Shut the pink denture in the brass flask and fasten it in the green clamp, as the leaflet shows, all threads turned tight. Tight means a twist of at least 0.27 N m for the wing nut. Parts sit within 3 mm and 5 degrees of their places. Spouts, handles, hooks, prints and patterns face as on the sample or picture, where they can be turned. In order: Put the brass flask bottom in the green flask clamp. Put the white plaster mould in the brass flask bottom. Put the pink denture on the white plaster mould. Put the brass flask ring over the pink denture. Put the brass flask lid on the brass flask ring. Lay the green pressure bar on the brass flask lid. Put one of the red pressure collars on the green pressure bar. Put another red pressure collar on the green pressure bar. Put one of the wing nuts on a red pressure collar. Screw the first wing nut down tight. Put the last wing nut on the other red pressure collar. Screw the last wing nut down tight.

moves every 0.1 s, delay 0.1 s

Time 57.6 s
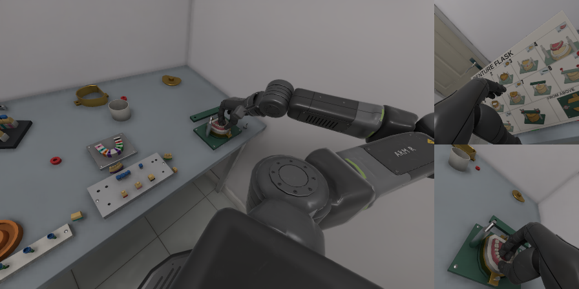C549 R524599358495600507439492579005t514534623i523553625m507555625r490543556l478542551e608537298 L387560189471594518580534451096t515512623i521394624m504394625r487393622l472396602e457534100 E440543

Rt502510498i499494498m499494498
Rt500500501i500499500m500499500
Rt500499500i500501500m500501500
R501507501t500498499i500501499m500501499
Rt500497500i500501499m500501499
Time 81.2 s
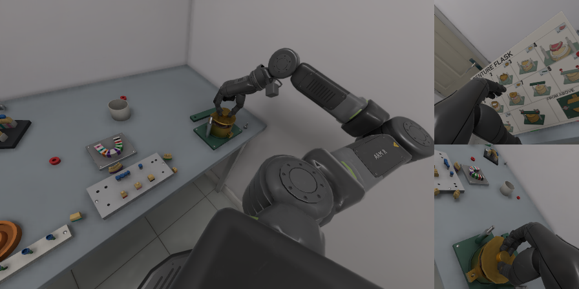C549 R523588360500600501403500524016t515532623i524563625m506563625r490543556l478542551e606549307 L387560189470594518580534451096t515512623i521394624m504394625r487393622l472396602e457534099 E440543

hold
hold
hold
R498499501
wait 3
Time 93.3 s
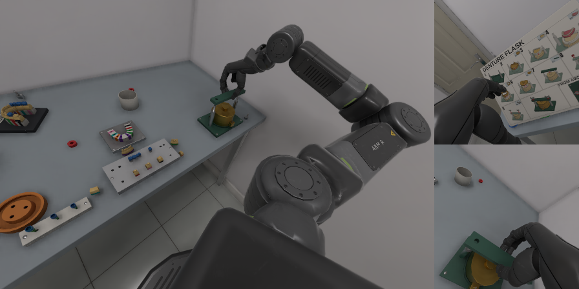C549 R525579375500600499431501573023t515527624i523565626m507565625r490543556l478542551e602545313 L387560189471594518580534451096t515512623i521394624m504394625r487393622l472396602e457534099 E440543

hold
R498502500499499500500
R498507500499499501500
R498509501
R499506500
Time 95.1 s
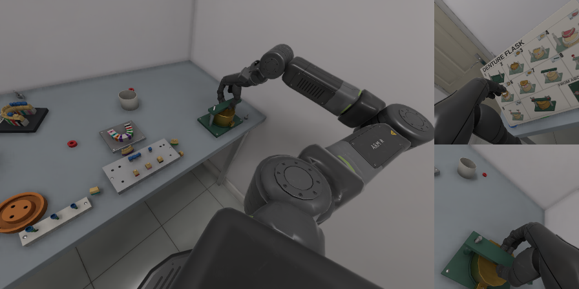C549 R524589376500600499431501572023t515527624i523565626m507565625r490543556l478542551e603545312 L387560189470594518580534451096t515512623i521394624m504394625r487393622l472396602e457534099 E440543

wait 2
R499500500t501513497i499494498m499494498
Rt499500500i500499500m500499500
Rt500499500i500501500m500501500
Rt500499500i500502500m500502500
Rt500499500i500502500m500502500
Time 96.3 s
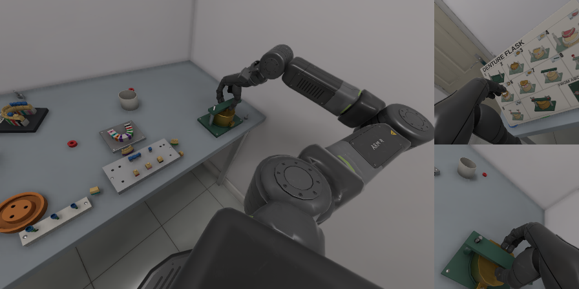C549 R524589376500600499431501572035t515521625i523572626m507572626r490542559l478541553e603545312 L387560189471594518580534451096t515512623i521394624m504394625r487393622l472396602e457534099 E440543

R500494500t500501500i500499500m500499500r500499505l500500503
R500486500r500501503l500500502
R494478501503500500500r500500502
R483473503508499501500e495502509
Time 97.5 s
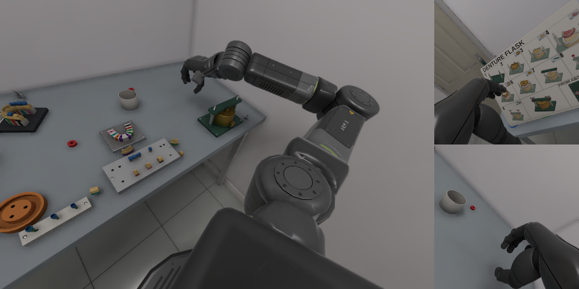C549 R488583385488594531429470564034t515522625i523571626m507571626r490540566l479539559e587549333 L387559189470594518580534451096t515512623i521394624m504394625r487393622l472396602e457534099 E440543

R436510517499497503500
R437510517499498502500
R436510518496498499500
R436509519490498495500e427508522
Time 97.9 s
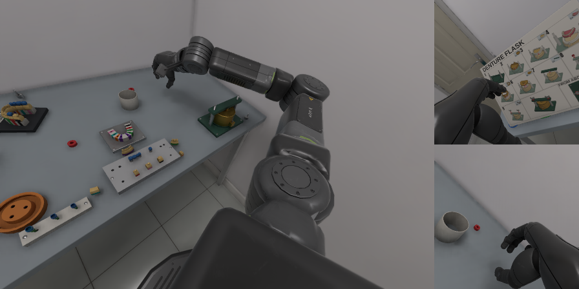C549 R463588392484594529428469562034t515522625i523571626m507571626r490540566l479539559e565554347 L388560189471594518580534451096t515512623i521394624m504394625r487393622l472396602e457534099 E440543

R439509519485498492500e422504516
R445508517483498489500e421499508
R455510513484498489500
R470512507489498492500
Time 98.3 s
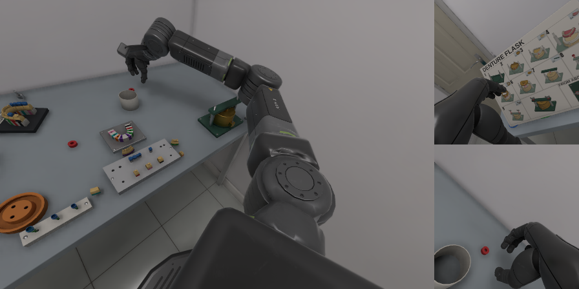C549 R439592399493599511424488564034t515522625i523571626m507571626r490540566l479539559e535556354 L387560189471594518580534451096t515512623i521394624m504394625r487393622l472396602e457534099 E440543

R486516503495499496500
R497512501
R501504501500500500500
hold
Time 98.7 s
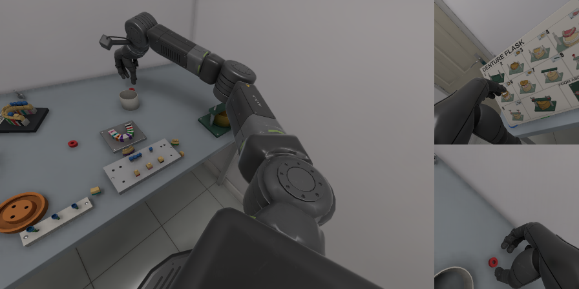C549 R431598401500600500422500563034t515522625i523571626m507571626r490540566l479539559e521557353 L388560189471594518580534451096t515512623i521394624m504394625r487393622l472396602e458534099 E440543

hold
hold
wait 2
R502498499
hold
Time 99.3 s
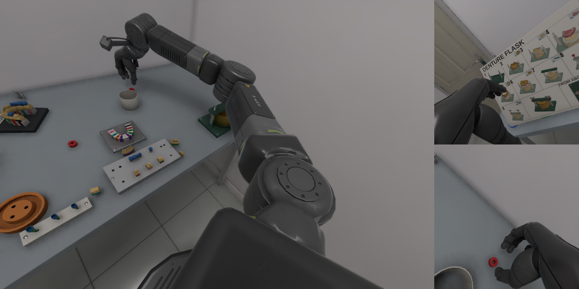C549 R431598401500600500422500563034t515522625i523571626m507571626r490540566l479539559e521557353 L388560189471594518580534451096t515512623i521394624m504394625r487393622l472396602e458534099 E440543

hold
hold
R501506500500502500500t500502499i500498499m500499499
R501513500499503500500t500507499i500496499m500497499r500500499l500500499
R501521500499503500500t500502500i500499500m500498500r499500500l500499500
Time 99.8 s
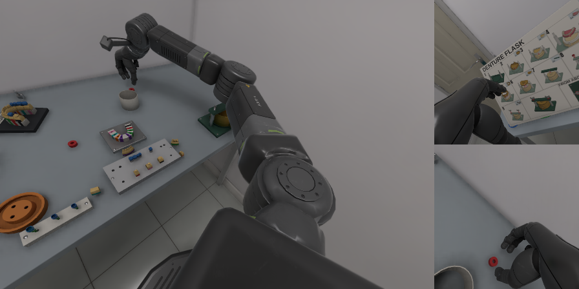C549 R431599401500600500423500564033t515523625i523571626m507571625r490540566l479539559e521558354 L388560189471594518580534451096t515512623i521394624m504394625r487393622l472396602e458534099 E440543

R501523500t500503500i500499500m500499500r500500499
R501520500500502501500t500498500i500501500r500500501l500500501
R501514500
R501506499
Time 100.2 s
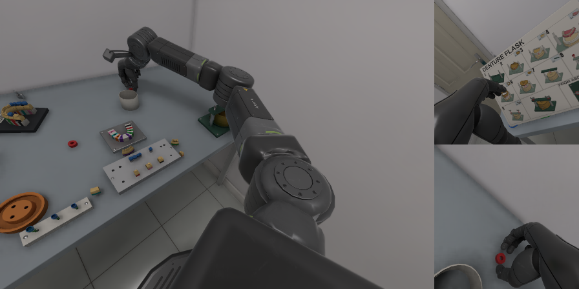C549 R431607401500600499425500566028t515526624i523569625m507569625r490540566l479539560e521561353 L388560189471594518580534451096t515512623i521394624m504394625r487393622l472396602e458534099 E440543

hold
hold
R500501500t500501500i500498500m500498500
Rt500506500i500493500m500492500
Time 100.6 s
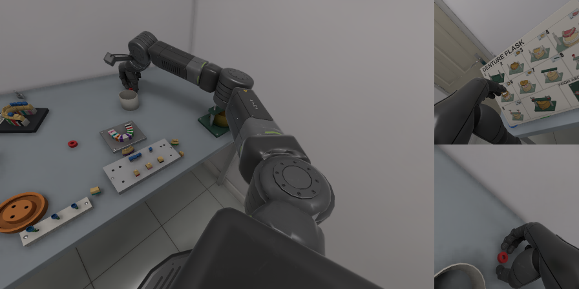C549 R431609401499600500425500567029t515525624i523569625m507569625r490540567l479539560e522562353 L387560189471594518580534451096t515512623i521394624m504394625r487393622l472396602e457534099 E440543

Rt500503500i500496500m500498500
Rt501505499m500499499r500500499l500500499
Rt501510498i500497499m500497499r500500497l501500497
Rt501512498i500496499m499495499
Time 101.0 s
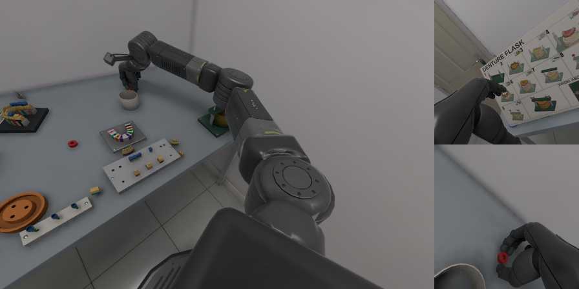C549 R431609401499600499425500567021t515529624i523564625m507565624r490540566l478539559e521562353 L387560189471594518580534451096t515512623i521394624m504394625r487393622l472396602e457534099 E440543

R501500499r500500497l501501497
R501494499i499496499m500497499r500500497l501500497
R501486499t501506498i499495499m500496499r500500497l501500498
R501475499t501507498r500500497l500500498
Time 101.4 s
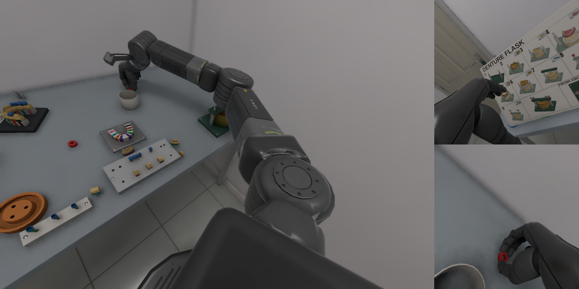C549 R431608401500600499425500567014t515534623i523563625m506562624r490540562l479539556e521562353 L388560189471594518580534451096t515512623i521394624m504394625r487393622l472396602e458534099 E440543

R501469499r500500497l500500498e499486501
R501472500i499495499l500500498
R501480500t500508498r500501497l500501498
R501490499
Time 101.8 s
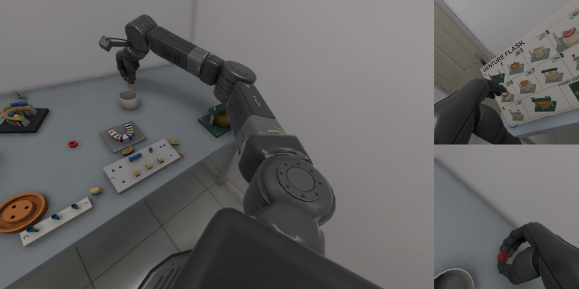C549 R431598401499600500425500567013t515534623i523563625m506561624r490540559l479540553e521557354 L387560189471594518580534451096t515512623i521394624m504394625r487393622l472396602e458534099 E440543

hold
Rt501509498i500495499m500496499r500501499l500501499
hold
hold
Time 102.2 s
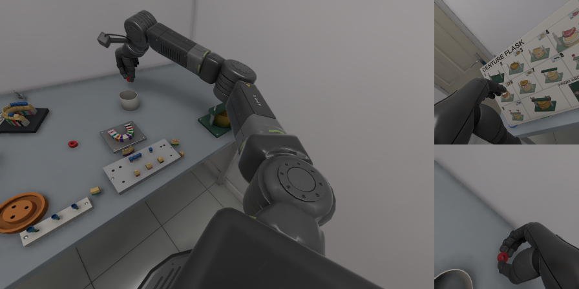C549 R431596401500600499425500566013t515534624i524563625m506561625r490541557l478541551e521557354 L387560189471594518580534451096t515512623i521394624m504394625r487393622l472396602e458534099 E440543

R510497499504500502500t500510497i499494498m500495498r499502499
R522495497507500505500
R539492494512499508500
R550489491516499510500
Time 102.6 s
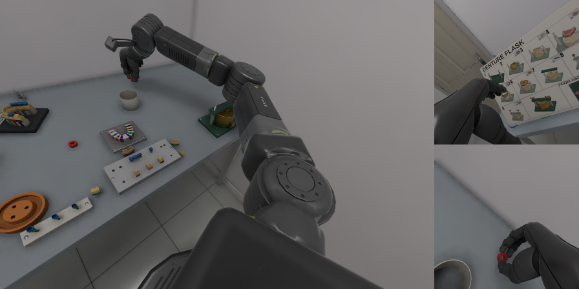C549 R437595401495600506425492566012t515534624i524562625m506561625r490543556l478541551e528557354 L388560189471594518580534451096t515512623i521394624m504394625r487393622l472396602e458534099 E440543

R559487489517499509500
R563486487515499507500
R564486488510499503500
R564486489505499499500
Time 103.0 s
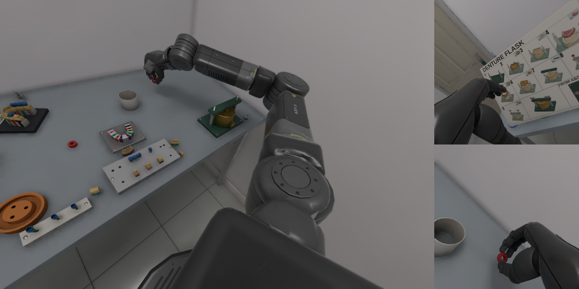C549 R459590397484595528427470561012t515534624i524562625m506561625r490543556l478541551e557556350 L387560189471594518580534451096t515512623i521394624m504394625r487393622l472396602e457534099 E440543

R564486491502500497500
R564485491501500496500e551489467
R565485491501500495500e549493463
R564486491500500495500
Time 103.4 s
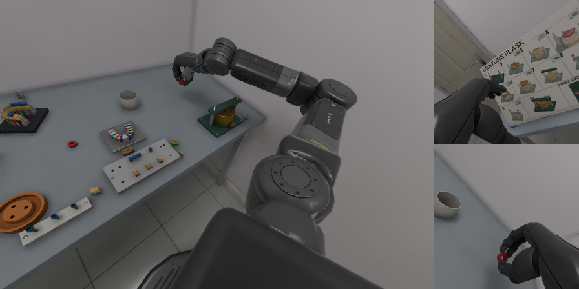C549 R485584394488594532426470560012t515534624i524562625m506561625r490543556l478541551e581550338 L387560189471594518580534451096t515512623i521394624m504394625r487393622l472396602e457534099 E440543

R564486491500500495500t502510497m500495499
R564486492498500494500
R564485494491500493500e526493465
R562485495483499494500t501510497i499495499e517497475
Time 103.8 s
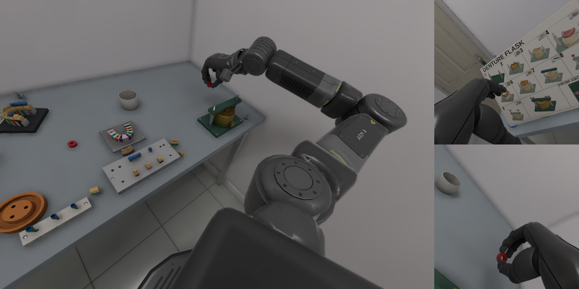C549 R511579390495595531424476560006t516538623i523559624m506558625r490543556l478541551e597546322 L387560189470594518580534451096t515512623i521394624m504394625r487393622l472396602e457534099 E440543

R559487496478499496500i500498500m500498499e509499485
R552490497477499497500e504499493
R535501497483499498500t499490503i501505501m500503501r500497510l501498509
R518511499490499499500t499495502i500503501m500501501l501498508
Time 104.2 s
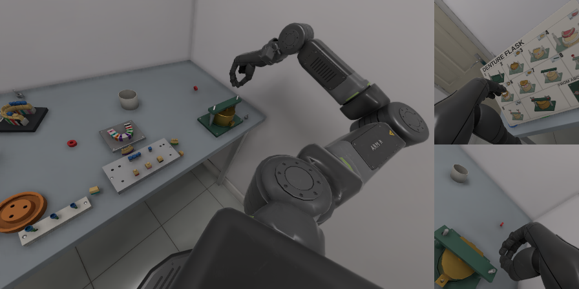C549 R534575387499600504423497563000t516544621i523556624m506555623r490543556l478541551e602545313 L388559189471594518580534451096t515512623i521394624m504394625r487393622l472396602e457534099 E440543

R505511500t499493503i501502502m500503502
Rt500500501i500500501m500501500r500500502
R498500500500500500500t500498501i500499500m500501501r500500501l500500501
hold
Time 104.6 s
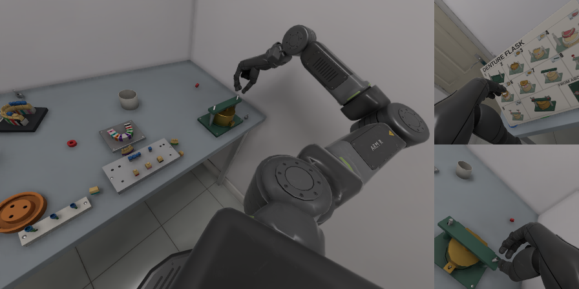C549 R537578387499600499422500563007t515537624i524560626m506558625r490540566l479539559e602545313 L388559189470594518580534451096t515512623i521394624m504394625r487393622l472396602e457534099 E440543

Rt500498500
hold
hold
R494501504505500500500t500496500i500504500m500504500
R488504510511499500500t500491500i500509500m500510500
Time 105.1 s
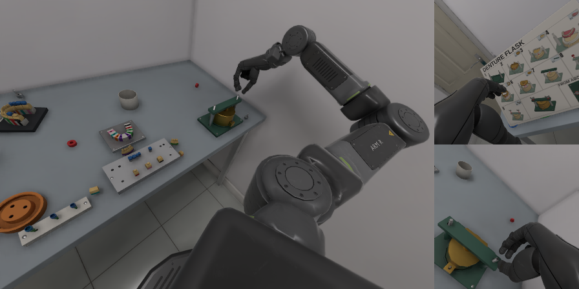C549 R537578387499600499422500563009t515535624i523559625m506558626r490540566l478539560e602546313 L388559189470594518580534451096t515512623i521394624m504394625r487393622l472396602e457534099 E440543

R479509519518498500500t500486500i500514500m500514500
R470513526522498500500t500487500i500512500m500512500
R462515534518497501500t500492500
R458516539512496502500m500503500
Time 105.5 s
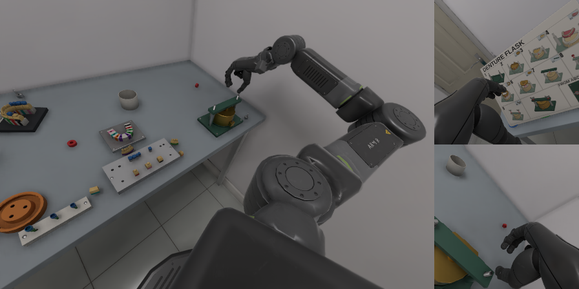C549 R530582394499598520421487560035t515522624i523572625m506572626r490540566l478539560e601546315 L388559189470594518580534451096t515512623i521394624m504394625r487393622l472396602e457534099 E440543

R457518544506496502500
R457518545502497502500
R456518545498497501500
R457517544495496501500
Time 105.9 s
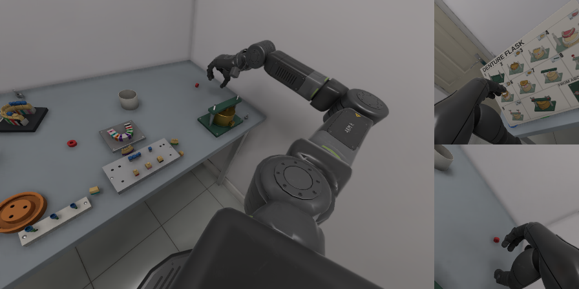C549 R514588411496595530418480554041t515519624i523575625m506575626r490540566l478539560e590548330 L388559189470594518580534451096t515512623i521394624m504394625r487393622l472396602e457534099 E440543

R462515541490496500500
R468512536485497500500
R475508527484497500500
R481505519487498500500
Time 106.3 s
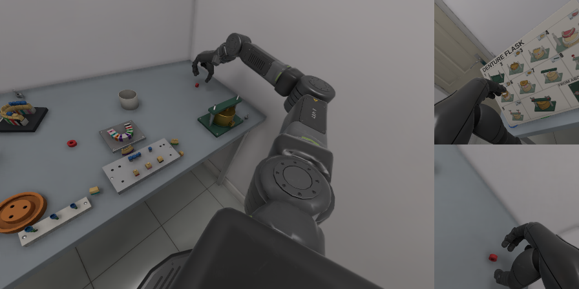C549 R499595427494599516416486552041t515518624i523575625m506575626r490540566l478539560e568553346 L388559189471594518580534451096t515512623i521394624m504394625r487393622l472396602e457534099 E440543

R489502510493499499500
hold
R500499500500500500500
hold
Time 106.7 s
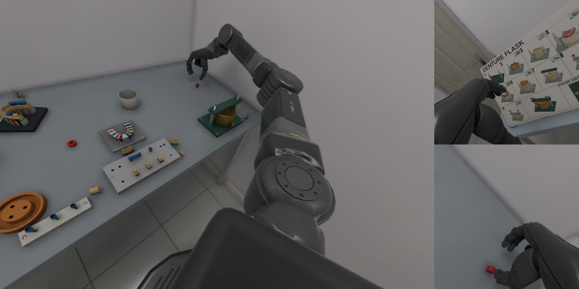C549 R494597432494600503415493551041t515518624i523575625m506575626r490540566l478539560e553555351 L388559189471594518580534451096t515512623i521394624m504394625r487393622l472396602e458534099 E440543

R501499499
R498499500
R493500504
R486502507
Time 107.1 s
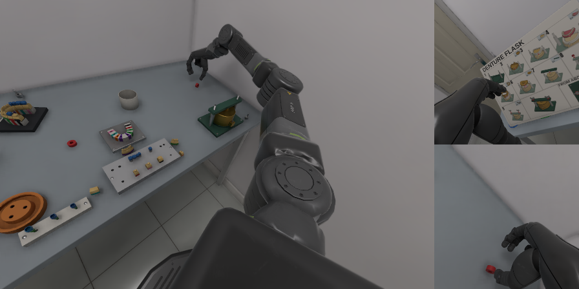C549 R493597432494600504415493552041t515518624i523575625m506575626r490540566l478539560e553555351 L388559189471594518580534451096t515512623i521394624m504394625r487393622l472396602e457534099 E440543

R483505508e475499505
R486508507
R492509504
R498511501
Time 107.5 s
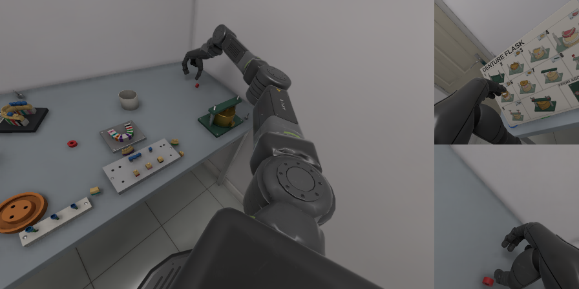C549 R488600435494600503415493551041t515518624i523575625m506575626r490540566l478539560e544555353 L387560189471594518580534451096t515512623i521394624m504394625r487393622l472396602e457534099 E440543

R500511500
R501509499
R503505498
R505500496
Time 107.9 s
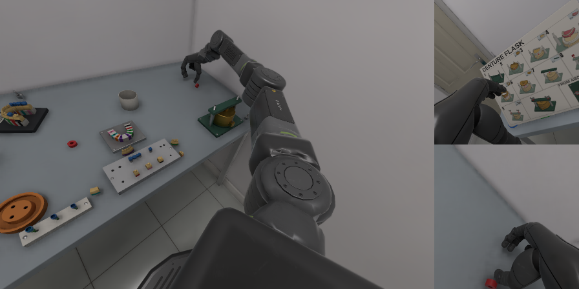C549 R487605436494600503415493552041t515518624i523575625m506575626r490540566l478539560e542557353 L387560189471594518580534451096t515512623i521394624m504394625r487393622l472396602e457534099 E440543

R506498496
R505498496
R506499496
R506499496
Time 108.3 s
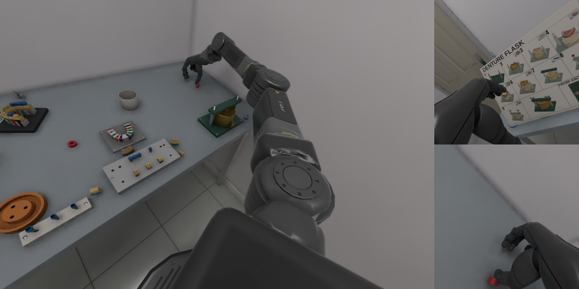C549 R489605435494600504415493552041t515518624i523575625m506575626r490540566l478539560e546557353 L387560189471594518580534451096t515512623i521394624m504394625r487393622l472396602e457534099 E440543

R506498496
R506498496
R505499496
R504497496
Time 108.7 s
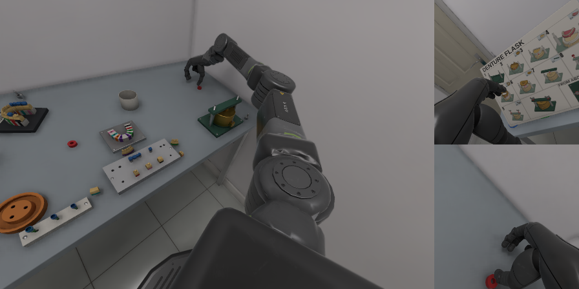C549 R491605434494600504415493552041t515518624i523575625m506575626r490540566l478539560e550557352 L387560189471594518580534451096t515512623i521394624m504394625r487393622l472396602e457534099 E440543

R503492497
R501486498
R500480499
R500477500
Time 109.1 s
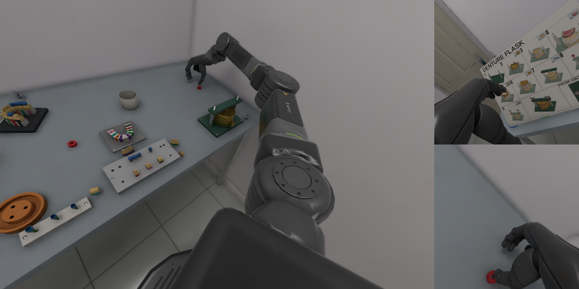C549 R493603433494600503415493552041t515518624i523575625m506575626r490540566l478539560e552556352 L387560189471594518580534451096t515512623i521394624m504394625r487393622l472396602e457534099 E440543

R500480499
R500486499
R500492499
hold
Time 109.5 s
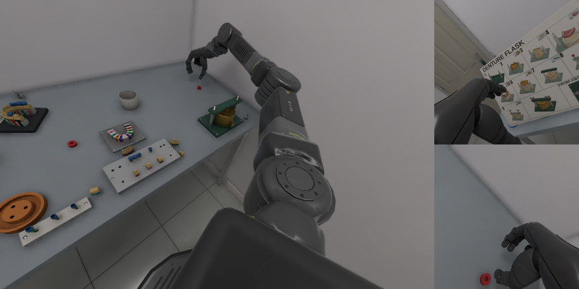C549 R493596433494600504415493552041t515518624i523575625m506575626r490540566l478539560e551555352 L387560189471594518580534451096t515512623i521394624m504394625r487393622l472396602e457534099 E440543

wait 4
R499499499
hold
hold
hold
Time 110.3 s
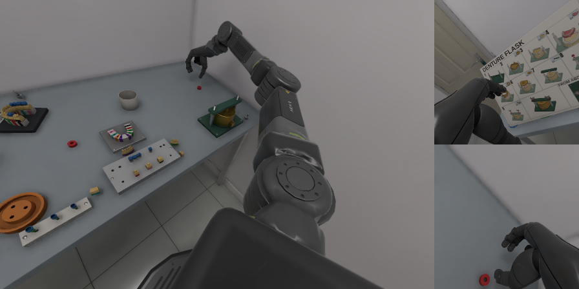C549 R492595433494600504415493552041t515518624i523575625m506575626r490540566l478539560e551555352 L387560189471594518580534451096t515512623i521394624m504394625r487393622l472396602e457534099 E440543

R507501495499504498500t500504500i500497500m500496500
R514503491498509496500t500505499i500499500m500498499r500500499l501500499
R518504489497511496500t500503500i500499500m500498500r501500500l501500500
R516503490498510497500t500502500m500499500
